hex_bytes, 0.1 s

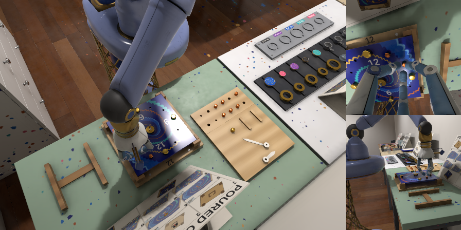R -106 644 250, 1 100 0, -99 1 15, 12, tips 0 -15 146, 12 6 145, -13 7 145. Base. Camera 715, 1 86 50, 100 -1 0

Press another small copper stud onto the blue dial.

76175A77B800800800E248007F37F380D80D8007F380D800800800800
